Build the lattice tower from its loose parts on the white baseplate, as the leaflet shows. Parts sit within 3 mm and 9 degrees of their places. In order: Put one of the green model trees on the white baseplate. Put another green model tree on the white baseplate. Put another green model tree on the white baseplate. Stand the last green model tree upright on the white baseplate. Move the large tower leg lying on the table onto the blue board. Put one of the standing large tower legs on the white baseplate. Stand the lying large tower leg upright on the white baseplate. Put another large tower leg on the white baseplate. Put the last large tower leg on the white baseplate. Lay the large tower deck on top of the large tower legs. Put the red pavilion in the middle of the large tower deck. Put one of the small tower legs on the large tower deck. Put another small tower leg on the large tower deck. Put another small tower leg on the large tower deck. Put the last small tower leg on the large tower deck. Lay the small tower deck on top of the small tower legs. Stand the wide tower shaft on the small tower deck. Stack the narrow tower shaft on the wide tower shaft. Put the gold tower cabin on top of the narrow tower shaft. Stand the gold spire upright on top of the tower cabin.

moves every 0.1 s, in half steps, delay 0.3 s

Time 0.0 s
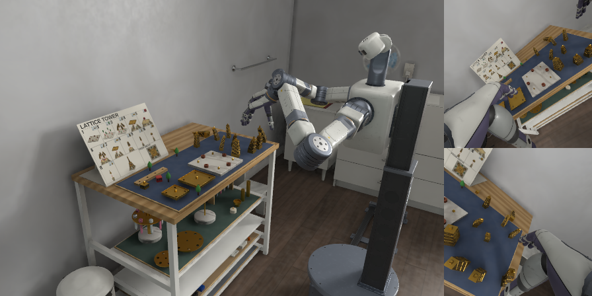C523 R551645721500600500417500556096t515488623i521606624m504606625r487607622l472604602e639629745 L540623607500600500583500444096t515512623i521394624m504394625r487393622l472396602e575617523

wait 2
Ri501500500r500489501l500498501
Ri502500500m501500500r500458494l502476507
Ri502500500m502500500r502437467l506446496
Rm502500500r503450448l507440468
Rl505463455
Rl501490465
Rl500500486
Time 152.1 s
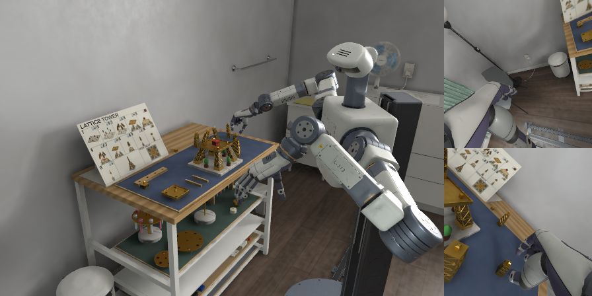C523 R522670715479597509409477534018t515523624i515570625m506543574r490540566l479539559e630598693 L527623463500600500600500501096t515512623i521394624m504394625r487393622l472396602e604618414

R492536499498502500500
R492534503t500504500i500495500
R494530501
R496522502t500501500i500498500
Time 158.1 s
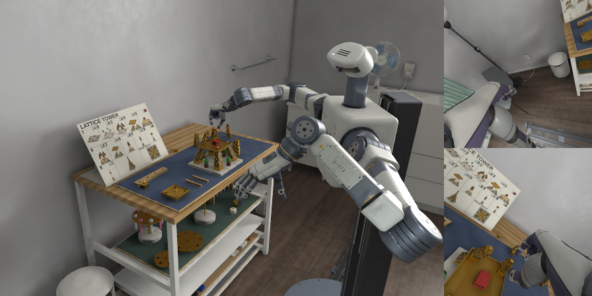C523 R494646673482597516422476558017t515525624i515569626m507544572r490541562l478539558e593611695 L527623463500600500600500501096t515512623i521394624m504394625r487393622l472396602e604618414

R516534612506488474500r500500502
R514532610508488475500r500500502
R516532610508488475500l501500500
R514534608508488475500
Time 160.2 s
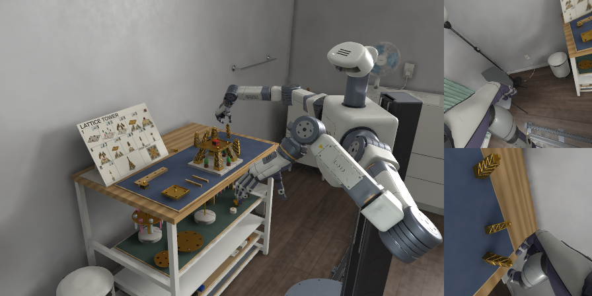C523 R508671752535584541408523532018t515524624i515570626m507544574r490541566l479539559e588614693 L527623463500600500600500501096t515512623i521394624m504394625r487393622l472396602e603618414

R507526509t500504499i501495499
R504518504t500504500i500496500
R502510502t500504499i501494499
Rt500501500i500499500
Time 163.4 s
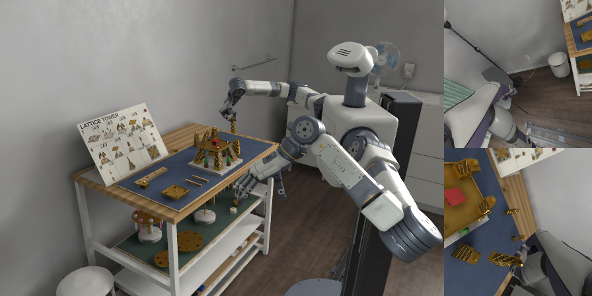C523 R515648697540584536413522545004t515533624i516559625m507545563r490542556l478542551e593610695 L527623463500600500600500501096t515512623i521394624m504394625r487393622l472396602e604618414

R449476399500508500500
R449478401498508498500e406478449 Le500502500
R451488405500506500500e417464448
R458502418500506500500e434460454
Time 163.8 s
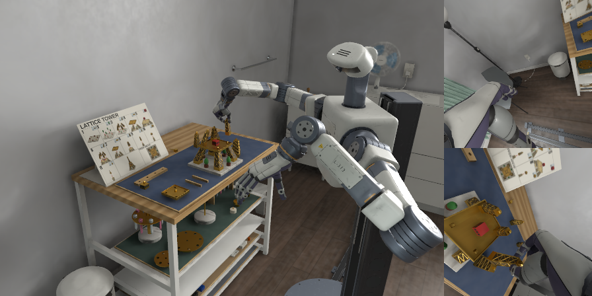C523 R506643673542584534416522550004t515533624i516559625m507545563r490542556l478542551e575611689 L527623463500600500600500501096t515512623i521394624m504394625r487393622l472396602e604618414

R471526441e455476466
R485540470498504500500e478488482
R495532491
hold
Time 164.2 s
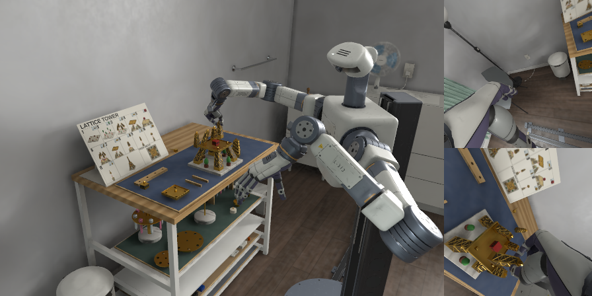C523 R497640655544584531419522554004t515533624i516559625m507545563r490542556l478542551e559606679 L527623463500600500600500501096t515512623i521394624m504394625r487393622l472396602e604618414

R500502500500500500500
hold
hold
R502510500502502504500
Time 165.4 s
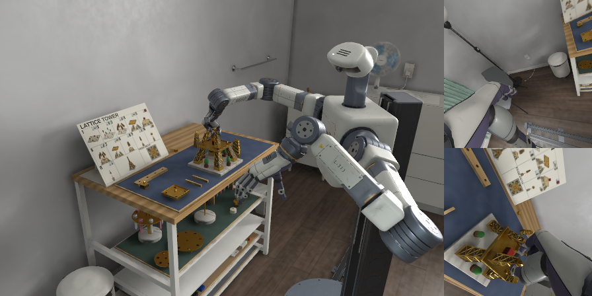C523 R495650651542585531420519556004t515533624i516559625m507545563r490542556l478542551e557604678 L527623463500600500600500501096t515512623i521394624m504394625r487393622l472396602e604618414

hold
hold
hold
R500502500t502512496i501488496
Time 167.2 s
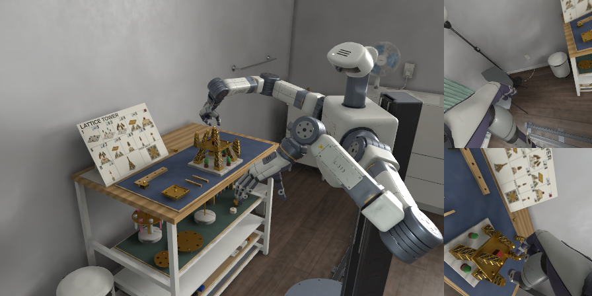C523 R492637652538584539413519544018t515524624i515570626m506544571r490540564l478540558e556598677 L527623463500600500600500501096t515512623i521394624m504394625r487393622l472396602e604618414

R505540597508458499500
R507542595508458499500l500500501
R507542595506458499500
R507544597506458499500
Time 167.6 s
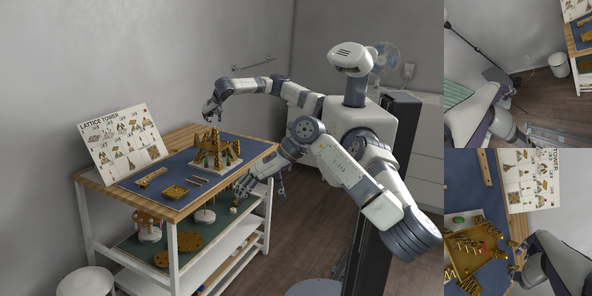C523 R493641671528581552404521519018t515524624i515570626m506543574r490540566l479540559e570601686 L527623463500600500600500501096t515512623i521394624m504394625r487393622l472396602e604618414

R507542597508458501500
R507542597508458501500
R507542597508458501500
R507542599508458503500
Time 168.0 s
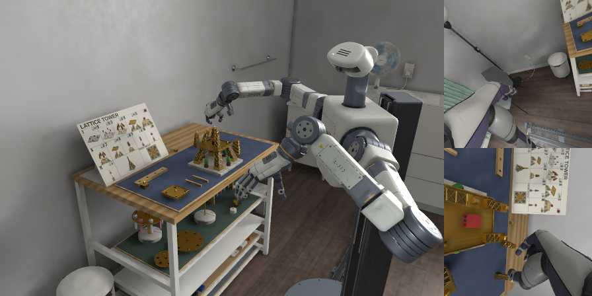C523 R493649690513578561403522493018t515524624i515570626m506543574r490540566l478539560e585606693 L527623463500600500600500501096t515512623i521394624m504394625r487393622l472396602e604618414

R509544599508458503500
R509542597506458503500
R507542597506460503500
R505542595506460503500
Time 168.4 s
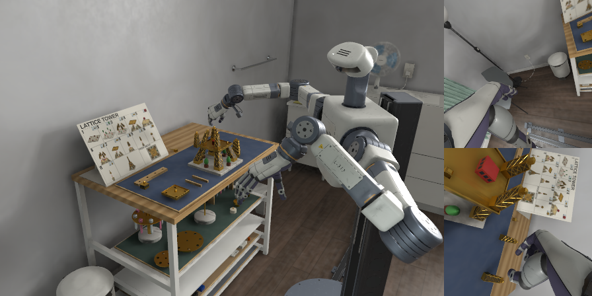C523 R494656707497575566407522470018t515524624i515570626m506543574r490540566l478539560e597609695 L527623463500600500600500501096t515512623i521394624m504394625r487393622l472396602e604618414

R506542591508460505500
R503540575506466505500
R499540558506472505500
R495526532504482502500
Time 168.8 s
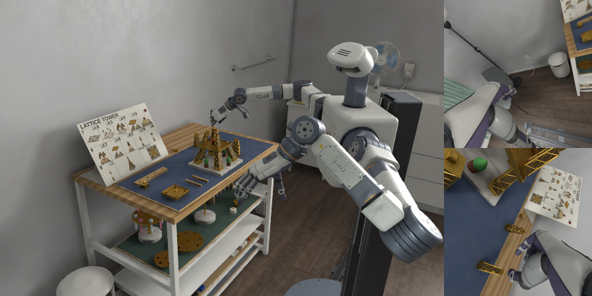C523 R494665728475572565420523445018t515524624i515570626m506543574r490540566l478539560e603610696 L527623463500600500600500501096t515512623i521394624m504394625r487393622l472396602e604618414

hold
hold
hold
hold
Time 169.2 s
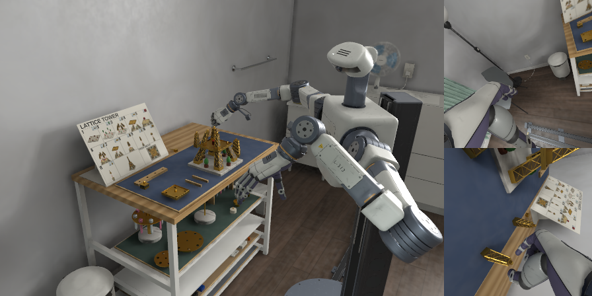C523 R494672738463569562429523433018t515524624i515570626m506543574r490540566l478539560e599611696 L527623463500600500600500501096t515512623i521394624m504394625r487393622l472396602e604618414

R495512506500502500500
R493522509
R491530513500502500500
R491530513t500505500i500495500
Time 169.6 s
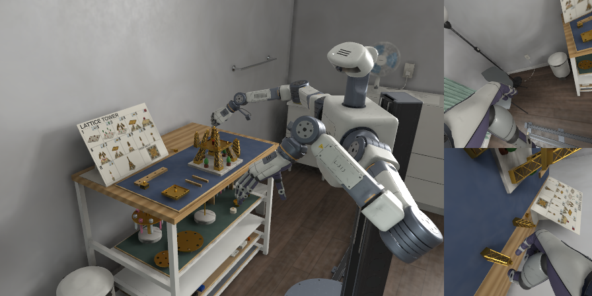C523 R494672738463569562429523433018t515524624i515570626m506543574r490540566l478539560e599611696 L527623463500600500600500501096t515512623i521394624m504394625r487393622l472396602e604618414

R493526511t500504500i500495499
R495520508i500496500
Rt500504499i500494499l500500499
Rt500499500i499500500l500499500
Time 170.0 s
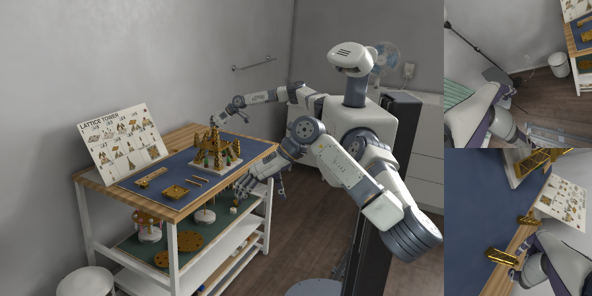C523 R492677740464569563428523434015t515526624i515568626m506543574r490540566l478539560e596612695 L527623463500600500600500501096t515512623i521394624m504394625r487393622l472396602e604618414

R500500500t500505499i500495499m500500499r500500499l501500499
Rt500502501i500497501m499500500r501500500l501500500
Rt500503500m500500501r500500501
Rt500503500i501496500m500500501r500500501
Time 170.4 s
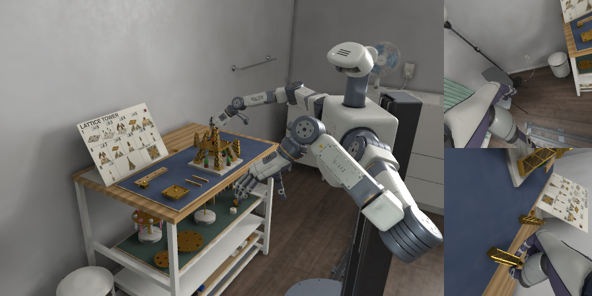C523 R492679741464569563428523434010t515529624i515564625m506543574r490540566l478539559e594613695 L527623463500600500600500501096t515512623i521394624m504394625r487393622l472396602e604618414

Rt500504500i501493499
Rt500502500i501495499
Rt500508498i501490497m500500498r500500498l500500499
Rt501515495i502486495m500500497r500500497l500500497
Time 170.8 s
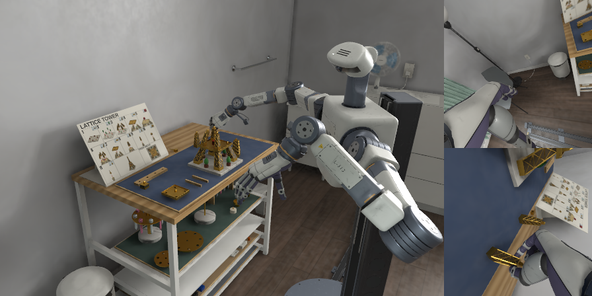C523 R492679741464569563428523434006t515531624i516561626m506543575r490540566l479539559e594613695 L527623463500600500600500501096t515512623i521394624m504394625r487393622l472396602e604618414

Rt502516494i503485494m500500497r500500497
R500498500t502517495i503483494m500500497r500500497l501500497
R500484500m500500497r500500497
R500470496m500500497r500500497l501501498
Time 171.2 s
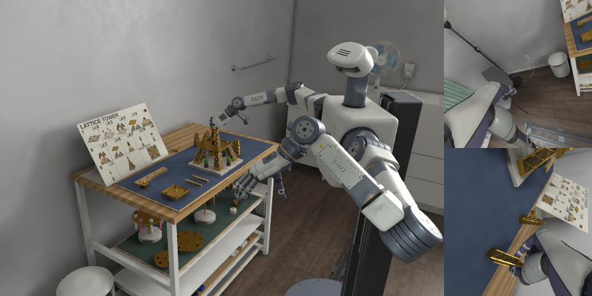C523 R492679741464569563428523434004t515532624i516559626m506544572r490540564l479539557e594613695 L527623463500600500600500501096t515512623i521394624m504394625r487393622l472396602e604618414

R504456476500498500500m500500497r500500497l500500498
R509450451500496500500
R513448423500494500500m500500497r500501497l500500498
R517450405500492500500
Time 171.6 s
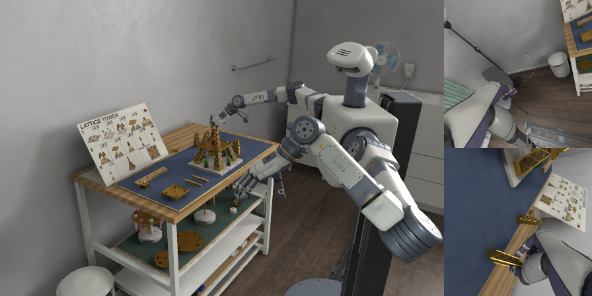C523 R492676741464569563429523434004t515533624i516558626m506544569r490540561l479540555e595612695 L527623463500600500600500501096t515512623i521394624m504394625r487393622l472396602e604618414

R520452397500492500500m500500497
R518452395498492500500m500500497r499501499l500501499
R518454395498492500500
R518454395500492500500
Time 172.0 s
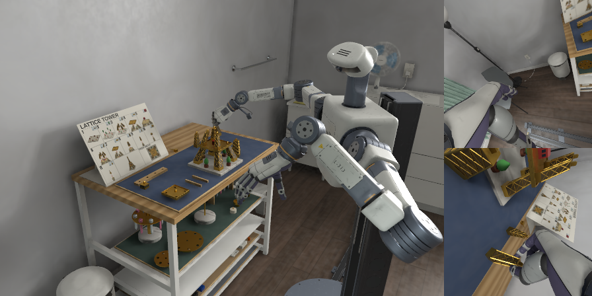C523 R494666725461569561432523431004t515533624i516558626m506544566r490541558l479540552e604610696 L527623463500600500600500501096t515512623i521394624m504394625r487393622l472396602e604618414

R518452395500492500500m500501499r500501499l500501499
R518452393498490500500
R518452395498490500500e510504501
R518454395500492500500e504504502
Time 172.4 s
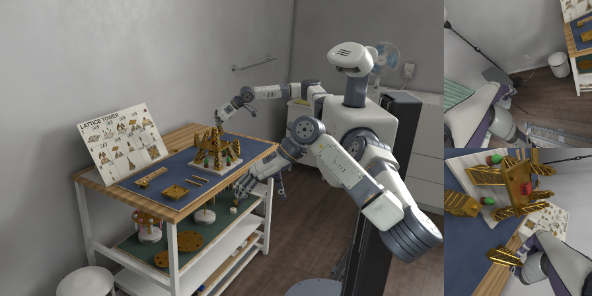C523 R498657705458568559435523427004t515533624i516558626m507544563r490542557l478541552e612609696 L527623463500600500600500501096t515512623i521394624m504394625r487393622l472396602e604618414

R518452395500492500500e496504502
R518454397500492498500e488498501
R518464399498492498500e482498500
R515480407498492500500e478498500
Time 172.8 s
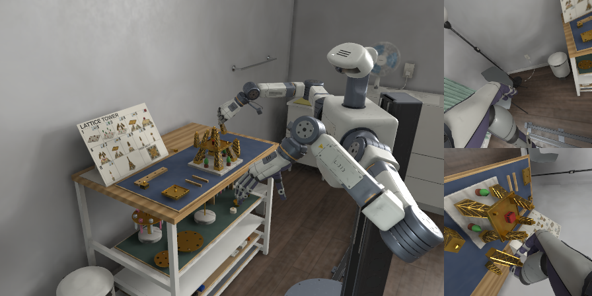C523 R501647684454568557439523424004t515533624i516558626m507545562r490542556l478542551e615609696 L527623463500600500600500501096t515512623i521394624m504394625r487393622l472396602e604618414

R510510435500494500500e486500501
R505532464500496500500e494500499
R503532488t503516494r500501500e500500500
R500516498498498500500e502500500
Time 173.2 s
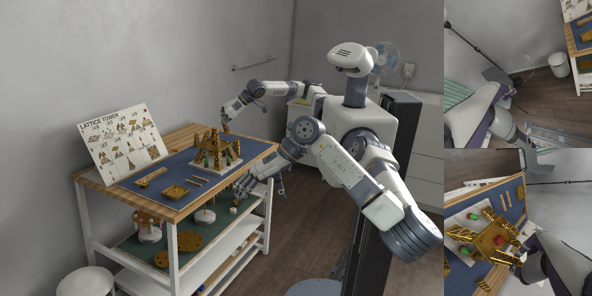C523 R504641665451569554444522421004t515533624i516558626m507545562r490542556l478542551e612609696 L527623463500600500600500501096t515512623i521394624m504394625r487393622l472396602e604618414

R500502500e502500500
R500500500e500500500
Re500500500
hold
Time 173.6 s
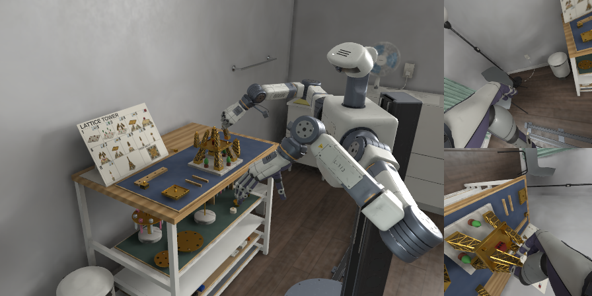C523 R505646663451569553445522420004t516533624i516558626m507545562r490543556l478542551e611609696 L527623463500600500600500501096t515512623i521394624m504394625r487393622l472396602e604618414

hold
R500510500500494498500
R500520502498488498500
R500522502498488500500
R500518502
R500516500
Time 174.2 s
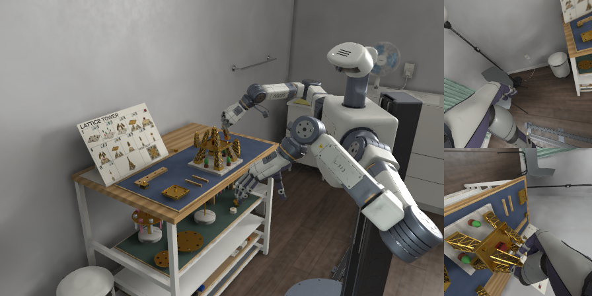C523 R505646663450569552446522419004t516533624i516559626m507545562r490543556l478542551e612609696 L527623463500600500600500501096t515512623i521394624m504394625r487393622l472396602e604618414

R502516500
R500516500
R500514500
R500510500
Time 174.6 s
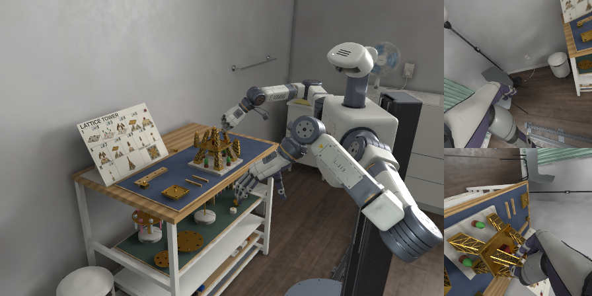C523 R505650663448570549450522416004t516533624i516559626m507545562r490543556l478542551e613609696 L527623463500600500600500501096t515512623i521394624m504394625r487393622l472396602e604618414

hold
hold
hold
R500500500t502512497i502488496
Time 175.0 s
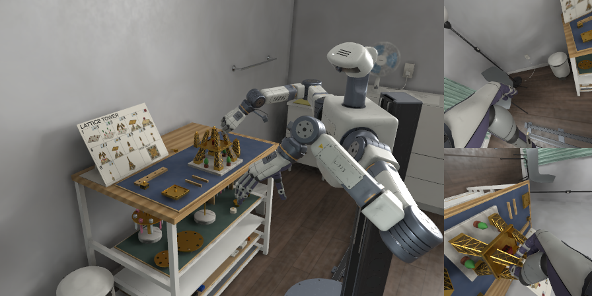C523 R505653663448569549450522416004t516533624i516558626m507545562r490543556l478542551e613609696 L527623463500600500600500501096t515512623i521394624m504394625r487393622l472396602e604618414

Rt501504499i501496499
Rt500499500i500501500
Rt500497500i499503500
Rt500495500i499505500
R500496500t500491500i499511499m500499505r500498503l500499504
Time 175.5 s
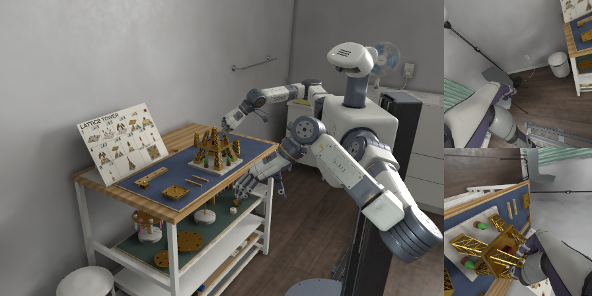C523 R505653663448570549450522416005t516532624i516559626m507545562r490543556l478542551e613609696 L527623463500600500600500501096t515512623i521394624m504394625r487393622l472396602e604618414

R507482495t500495500i500508499m500499504r500497504l500499503
R511466485t500498500m500499508r500498506l501498506
R511460465498502496500i500501500m500500506l500499503
R505466442495504491500t500494500i500506500m500500506l500500503
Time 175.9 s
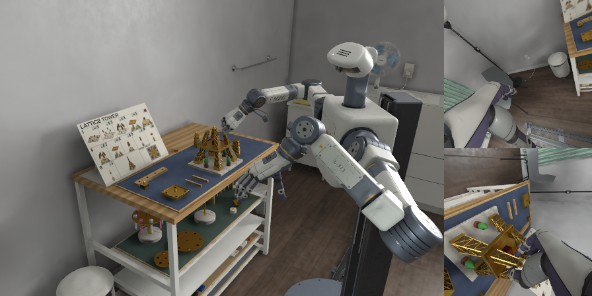C523 R505653663448570549450522416014t516526624i515565626m507544564r490542557l478541552e613609696 L527623463500600500600500501096t515512623i521394624m504394625r487393622l472396602e604618414

R488492418491504487500t500485500i500515500m500500502r500500502l500500502
R473516403488506483500m500500502r500500502
R464534394488506481500i500508500r500500502e377496484 Le500498500
R462534392488506481500r500500502l501500501
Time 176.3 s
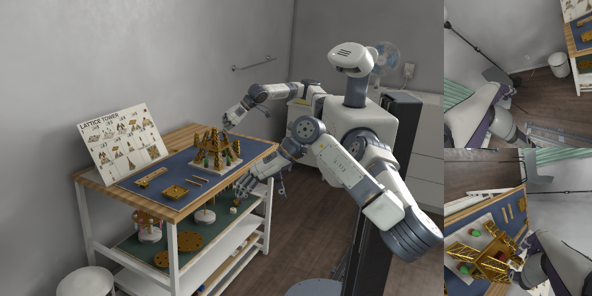C523 R507646657450572549450522416020t515523624i515571625m507544572r490540563l478540557e611608696 L528623463500600500600500501096t515512623i521394624m504394625r487393622l472396602e604618414

R462532396488506483500
R459534398486506481500
R453536401486506483500
R445536402486506483500e391506446
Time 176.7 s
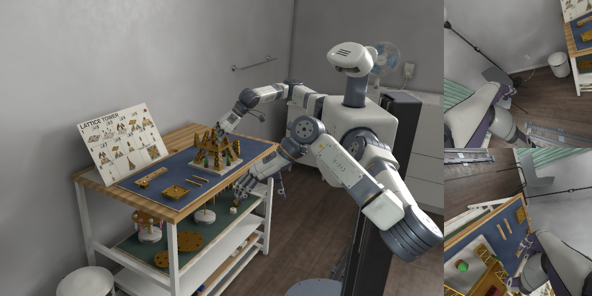C523 R500652634462582544449521417040t515509624i515584625m507544574r490540565l479539559e589608694 L527623463500600500600500501096t515512623i521394624m504394625r487393622l472396602e604617414

R438538408486506483500e397504438
R434534413486506483500
R425536419486506483500
R421536424485506485500
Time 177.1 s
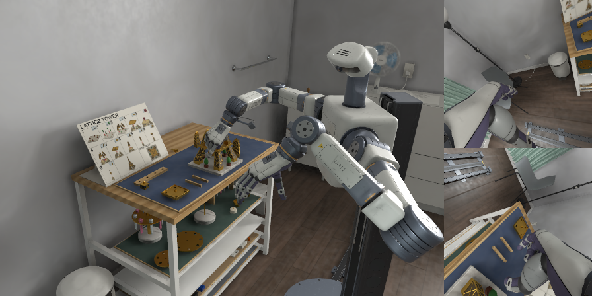C523 R492659615475589537448520417040t515509624i515584625m507544574r490540566l479540559e566609684 L527623463500600500600500501096t515512623i521394624m504394625r487393622l472396602e604617414

R414536430483506484500
R410534433483506484500
R405534439483506484500
R405534439485506485500
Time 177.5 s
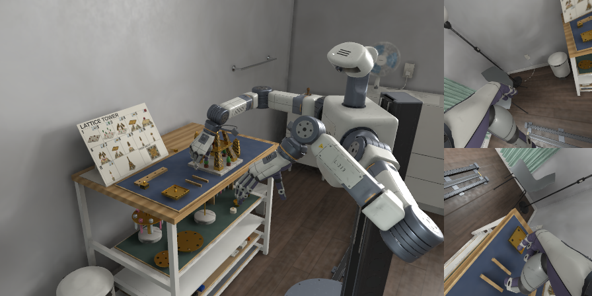C523 R477666599487595529447518417040t515509624i515584625m507544574r490540566l479540559e548612670 L527623463500600500600500501096t515512623i521394624m504394625r487393622l472396602e604617414

R411536443485506487500
R418534448485506487500
R437538464489504491500
R460538480491502493500
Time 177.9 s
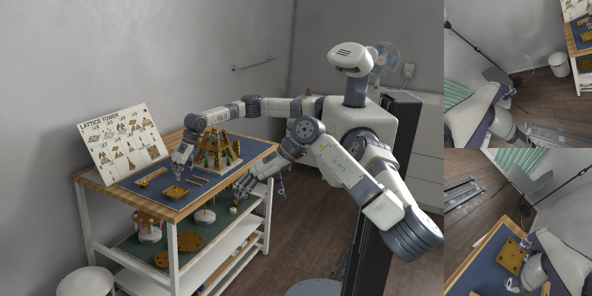C523 R460673586500598519445516418040t515509624i515584625m507544574r490540566l479540559e535617652 L527623463500600500600500501096t515512623i521394624m504394625r487393622l472396602e604617414

R480528494
hold
hold
hold
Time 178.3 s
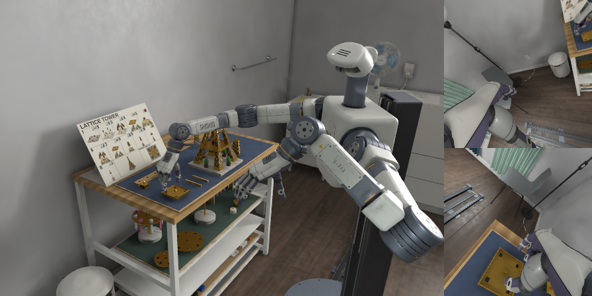C523 R449681579508599512444514418040t515509624i515584625m507544574r490540566l479540559e529623634 L527623463500600500600500501096t515512623i521394624m504394625r487393622l472396602e604617414

R500500500
R500508500
R502520502500502500500e500500502
R504528504e500506502
